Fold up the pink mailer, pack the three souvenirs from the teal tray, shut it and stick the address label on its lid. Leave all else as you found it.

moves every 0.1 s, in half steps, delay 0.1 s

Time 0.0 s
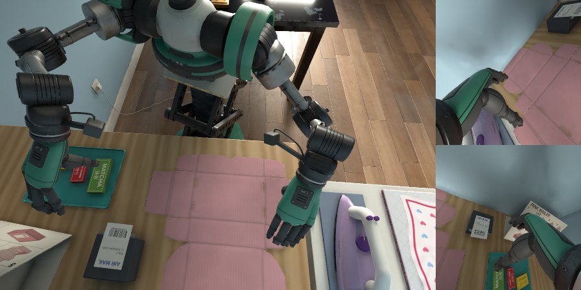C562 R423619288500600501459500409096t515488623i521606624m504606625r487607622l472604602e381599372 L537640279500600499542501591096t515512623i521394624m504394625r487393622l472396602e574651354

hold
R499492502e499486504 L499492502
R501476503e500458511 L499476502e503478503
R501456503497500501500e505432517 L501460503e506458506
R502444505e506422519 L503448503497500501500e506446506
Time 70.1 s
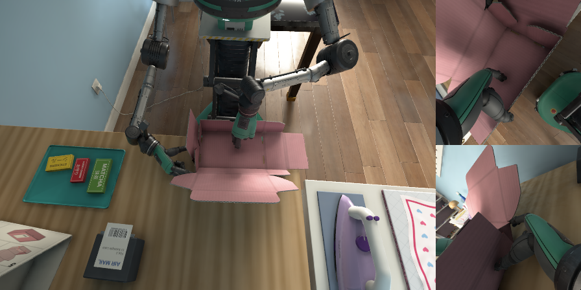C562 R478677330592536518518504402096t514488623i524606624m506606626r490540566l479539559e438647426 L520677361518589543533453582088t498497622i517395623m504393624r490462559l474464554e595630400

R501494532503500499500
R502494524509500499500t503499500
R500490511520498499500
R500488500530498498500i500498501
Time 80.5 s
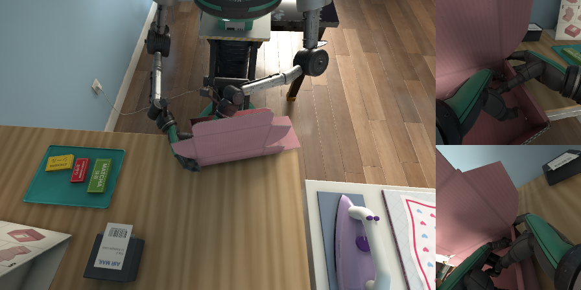C562 R485673336592535480477504403096t511489623i524606624m506607625r490541568l479539559e435655453 L481681347440580497495501600082t516490623i515393623m503394625r490462559l479462554e584648416

R503508503496512499500t494501500r500499498 L501500496500516500500
R505506504497514497500t496500500 L503500497502516501500
R505506504496514499500r500500498 L503500497502516501500m502499500
R507510505496514499500t497499499 L504500495502516501500m502498500
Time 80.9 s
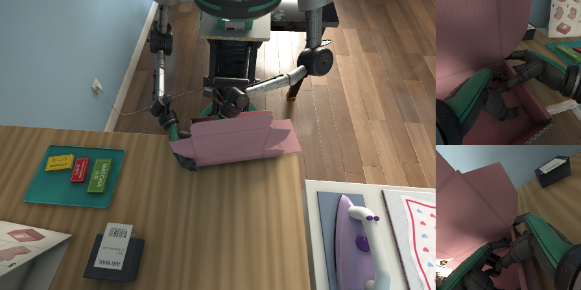C562 R484673335590534472469504405096t512489623i524606624m506607625r490540567l479539559e437656455 L481681347440580502504500600082t517490623i515393623m503394625r490462559l479462554e586646414

R508510503496514499500t497499499 L504498495502516501500m503497500
R508510503496514499500t499498499 L504498495500516500500
R508506503496512499500t498499499i500501500 L504498495499514502500
R508506503496508499500t498499499 Lm502499499
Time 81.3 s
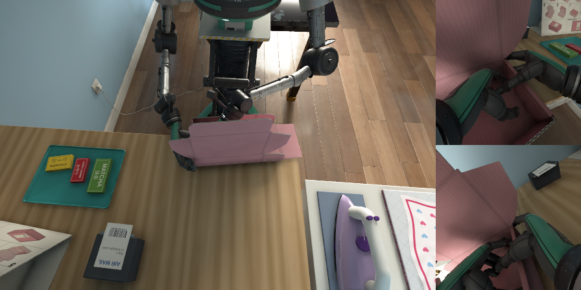C562 R484674335587534464460503408096t512488622i524606624m506607625r490541565l479539559e443657459 L482681347440580508514501599082t517490623i515393623m505393626r490462559l479462554e589643411

Lm501499498
Rt499500500r499499501 Lm501499498
Lm500499498
L499498497
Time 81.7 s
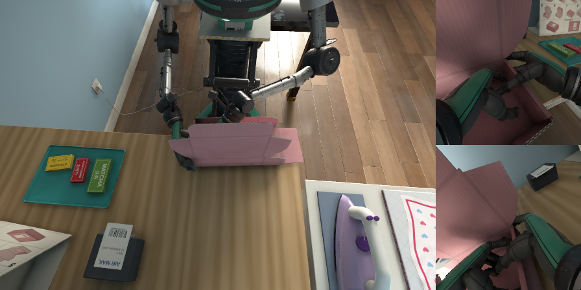C562 R484674335586534462459502409096t512488622i524607624m506607625r490540565l479539559e443658460 L482681347440579509515501599082t517490623i515394623m504394625r490462559l479462554e589643411

Ri500499500r500499502 L503498497m500498500
R508506501 L520498499m500496501
R508508501496502499500t498501500 L539498499m500495501
R508508503494502498500 L547504500m500497501
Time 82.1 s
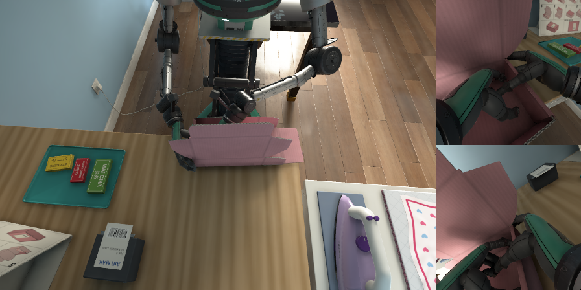C562 R484674335586534462459502409096t513487622i524605624m506607625r490539566l479539559e444658460 L485681347440579509516501599082t517491623i516394623m504392625r490462559l479462554e591642411

R506510502494500498500r501500501 L542508500m500500501
R504512501494500500500 L530506498m500503500
R502512501494500500500t498501500 L520506499m499506499
Rt498500500 L509506499503500499500m498506499
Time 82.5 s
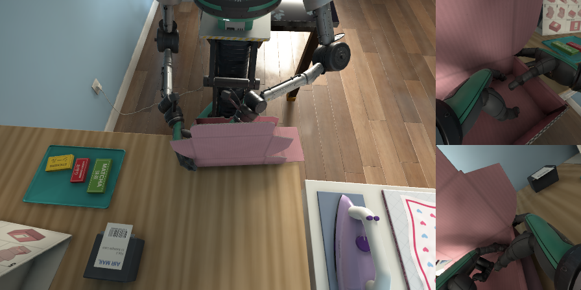C562 R485674335586532460458499409096t515488623i524606624m506607625r491539566l479539559e443658460 L493682347440579509516501599082t517491623i517395623m505392626r490462559l479462554e598641414

R504508501501500498500r500501500 Lm497506499
R504502501511498498500t497499499 Lm496505499
R502494501522498499500t494499499e505500493 Lm496504500
R499488497524500498500t497499499r499500500e496498488 Lm496501501
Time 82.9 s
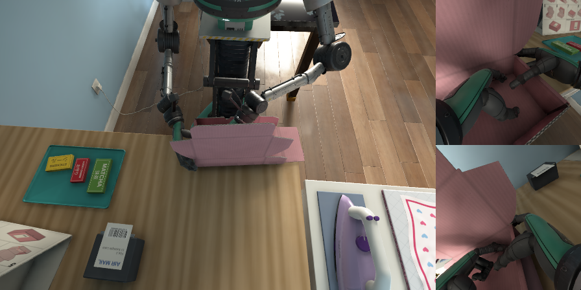C562 R485674336586535463459505409096t515489623i524606624m506607625r491540566l479539559e444658460 L493682347440579509517502599080t517491623i517395623m504396624r490462559l479462554e598641414

R497484497523502500500t498499500e497498484 Lm496498502
R499486497527502501500t501500501e495498477 Lm497498502
R496484494525502501500e493496472 Lm498496502
R475486487515500501500t503500500 Lm499493500
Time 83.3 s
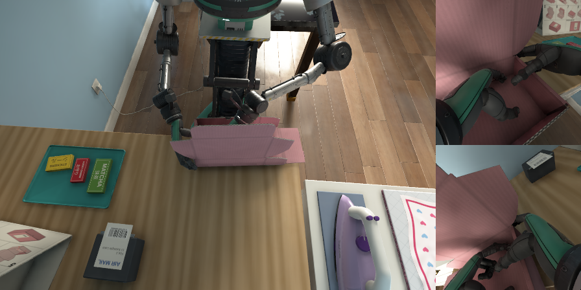C562 R485671336586542470458522412096t513488623i524606624m506607625r490540567l479539559e443657456 L493681347440579509516502599080t517491623i516395623m503396626r490462559l479462554e599640414

R454486481t502500500 Lm499491499
R439492486 Lm499489497
R428494493 Lm499491496
R416494502 Lm499496496
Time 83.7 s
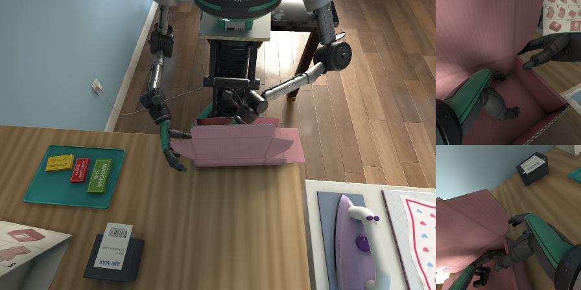C562 R475669333586543472458525413096t515488623i524606624m506607625r490540567l479539559e438656452 L493682347440579509516501599084t517491623i516395623m504389625r490462559l479462554e599640414

R406490507 L504498499m498502498
R405488510 L514470503m498510501e520482492
R412486515499496502500 L523440506m499514503
R440486525496484505500 L528418512m501506503
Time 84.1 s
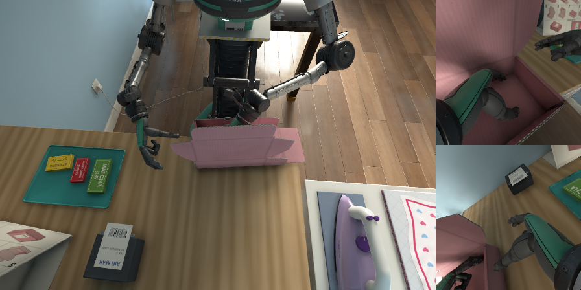C562 R455667334586543472459525413096t515488623i524606624m506607625r490540567l479539559e428652454 L495678348440579509516500599082t516491623i516395623m503393623r490462559l479462554e600639413

R469486533492472510500 L530412517501502498500m501499502
R485486537491468512500 L539416522500506494500
R487486536491466514500 L553426525500510489500
R489486536489466513500 L569444527500514481500
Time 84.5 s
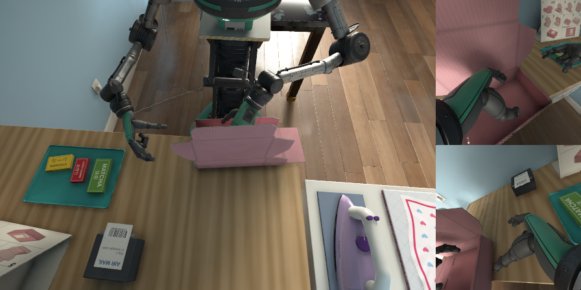C562 R448664342586548486475518405096t515488623i524606624m506607625r490540567l479539559e420648455 L503661352443581510518500598081t517491623i516395623m503395626r490462559l479462554e609632413

R489486536489466513500 L582456527499518474500
R489486536491466512500 L589464530498522470500
R489486536491466512500 L591466531498524470500
R490486539491466512500 L590466528498524470500
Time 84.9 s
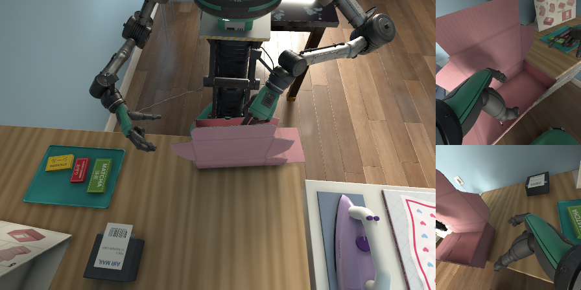C562 R445661351582557506502508400096t515488623i524606624m506607625r490540567l479539559e414644456 L524651359464592516533496594081t517491623i516395623m503394626r490462559l479462554e624616416

R490486539491466514500 L587472525499524472500
R489486536491466514500 L582486515497526478500
R489486536491468512500 L577500504496532482500
R491486537491468512500 L573510497497534484500
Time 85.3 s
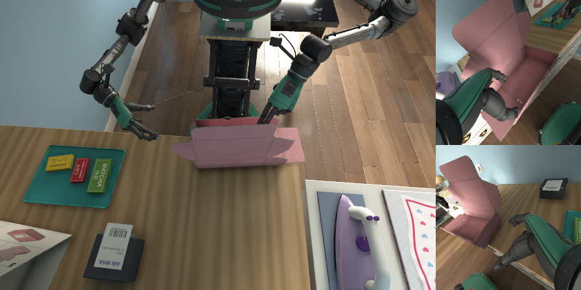C562 R443659359574565519523503403096t515488623i524606624m506607625r490540567l479539559e411641455 L540648363482597518547492588081t517491623i516395623m503394626r490462559l479462554e631607421

R492486540490466511500 L573514492498534487500
R490486539491466514500 L573516492498534489500
R496488535491466514500 L571516492496536488500
R515490524488468515500 L571518492496536488500
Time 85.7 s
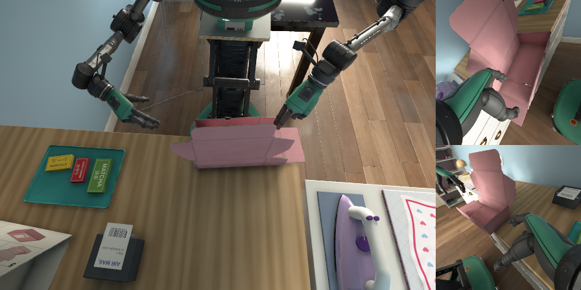C562 R440657368561573531546500411096t515488623i524606624m506607625r490540567l479539559e407638455 L556651362496598519566488574081t517491623i516395623m503394626r490462559l479462554e636600427

R535492515484472515500 L570518494496534488500
R554496504481476517500 L570518494496534488500
R566498498479476518500 L570516494496536488500
R572500496479476518500 L570516494498536489500
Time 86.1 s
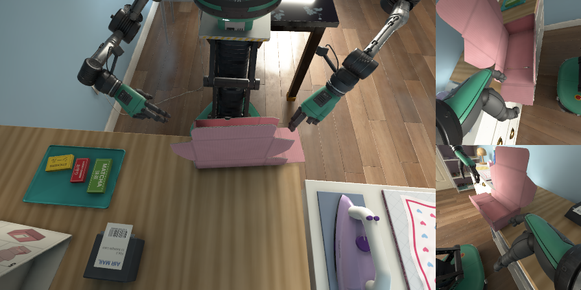C562 R448656371545583532563496423096t515488623i524606624m506607625r490540567l479539559e406637454 L572655360509598516582483555081t517491623i516395623m503394626r490462559l479462554e638597431

R572500496479478518500 L570518494498534489500
R572500496479478518500 L570518494496534488500
R571500498479476518500 L565516496496532488500
R571500498479476518500 L539508497498520493500
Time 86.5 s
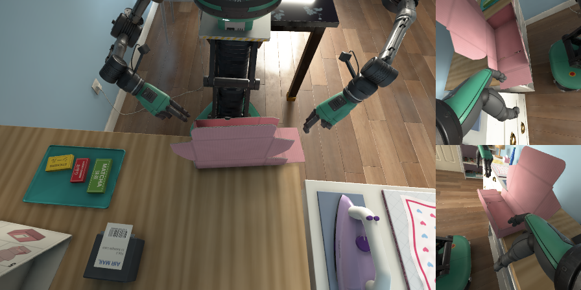C562 R463656370528593524577494436096t515488623i524606624m506607625r490540567l479539559e408638449 L587659358521597509592477533081t517491623i516395623m503394626r490462559l479462554e638595432

R569500497478478520500
R569500497477478517500
R569500497477476517500
R571500498479476518500 L499500502
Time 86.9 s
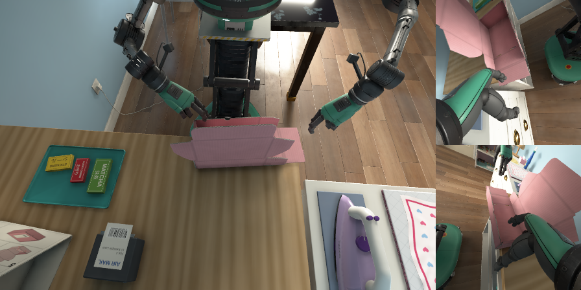C562 R477657369511599512587496451096t515488623i524606624m506607625r490540567l479539559e412639442 L591659358523597508593475528081t517491623i516395623m503394626r490462559l479462554e639595433

R564500500481480517500
R538500501488488510500
R513500500495496502500
hold
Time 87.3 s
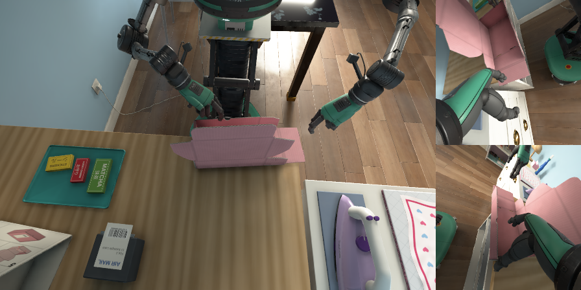C562 R488657368500600501593501463096t515488623i524606624m506607625r490540567l479539559e417640435 L591659358523597508593475528081t517491623i516395623m503394626r490462559l479462554e639595433

hold
hold
hold
R499498502
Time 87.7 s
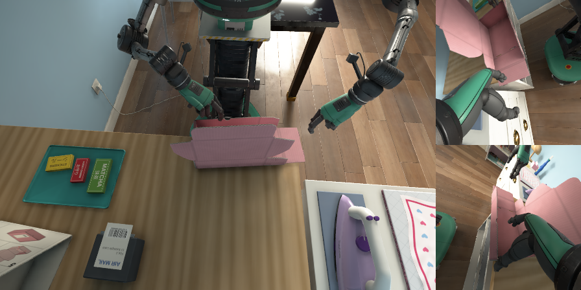C562 R487657368501600501593500462096t515488623i524606624m506607625r490540567l479539559e417640435 L590659358523597508593475528081t517491623i516395623m503394626r490462559l479462554e639595433

hold
hold
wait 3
Ri499500500r500499503l500500501
Ri498500500m499500500r500498519l501497511
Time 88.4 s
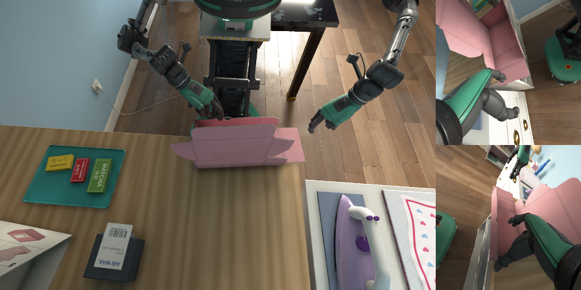C562 R487657368501600501593500462096t515488623i524606624m506607625r490540567l479539559e417640435 L591659358523597508593475528081t517491623i516395623m503394626r490462559l479462554e639595433

Ri497500500r498519547l499507536
Rm498500500r496552551l495538547
Rr498565532l491565529
Rr500548507l494553507
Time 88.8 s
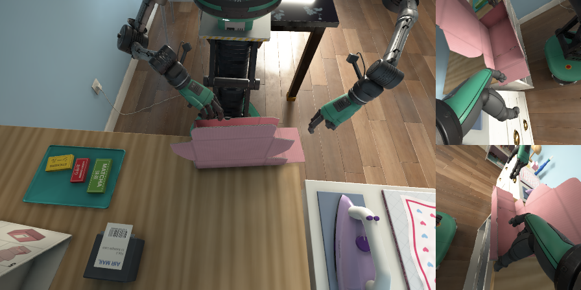C562 R487657368501600501593500462096t515488623i521606624m504607625r487572621l476560606e417640435 L590659358523597508593475528081t517491623i516395623m503394626r490462559l479462554e639595433

Rr501519498l499527495
Rr500507498l501508497
Rl500504498 Lt515485501i506488496m501512500
Rl500503498 Lt514480502i507483493m500520501
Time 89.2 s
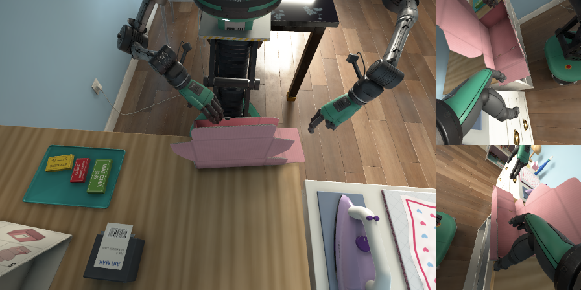C562 R487657368501600501593500462096t515488623i521606624m504607625r487605622l472602604e417640435 L590659358523597508593475528081t517490623i517394623m503395626r490462559l479462554e639595433

Rr500501500 Lt511468495i507488495
Lt504459483i504493496m499519498
Lt502460477i502493495m501519497
Lt500466474i501493495m501518496
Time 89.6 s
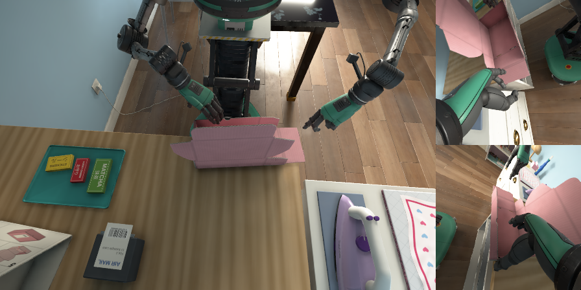C562 R487657368501600501593500462096t515488623i521606624m504607625r487607621l473601604e417640435 L590659358523597508593475528035t531449615i525378616m503420625r490462559l479462554e639595433

Lt500475477i501492494m501517494
Li501490492m501517493
Li501491492m501516492
Li501492492m500515490
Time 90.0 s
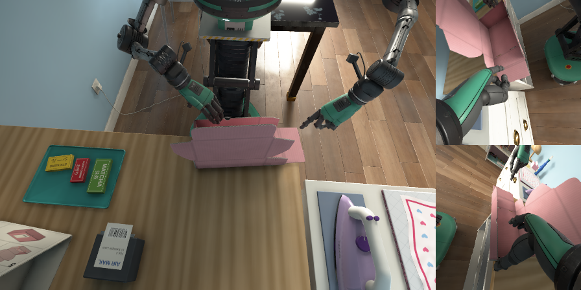C562 R487657368501600501593500462096t515488623i521606624m504607625r487607621l473601604e417640435 L590659358523597508593475528000t532418589i526367608m505443618r490462559l479462554e639595433

Li501493492m500514489
Li500493493m501512489
Li500496495m501511488
Lm500510487
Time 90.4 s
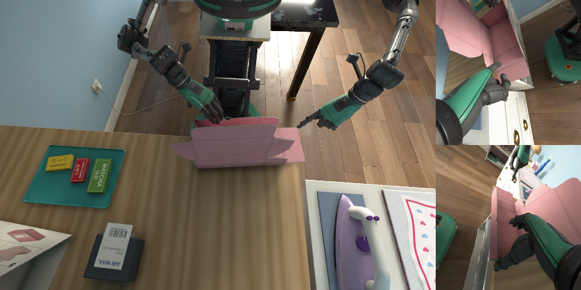C562 R487657368501600501593500462096t515488623i521606624m504607625r487607621l473601604e417640435 L590659358523597508593475528000t532417588i527357598m505461604r490462559l479462554e639595433

Lm500509487
Lm500507486
Lm500504489
Lm500501492
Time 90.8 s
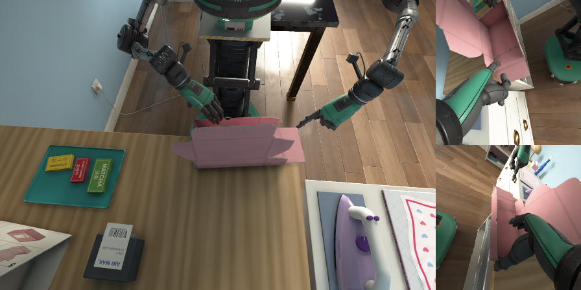C562 R487657368501600501593500462096t515488623i521606624m504607625r487607621l473601604e417640435 L590659358523597508593475528000t532417588i527357597m506472587r490462559l479462554e639595433

Lm500499494
Lm500498495
Lm500498495
Lm500498495
